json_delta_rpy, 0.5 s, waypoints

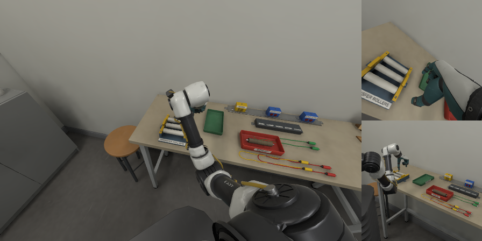R 467 -344 1002, 0 0 -100, 73 -68 0, 51, tips 15 2 125, 15 91 125, 6 43 74, -10 40 66, -22 39 59. Base. Head -30 42. Camera 85 -45 1440, 61 -37 -70, -50 -87 2

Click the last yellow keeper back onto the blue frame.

{"done": true}
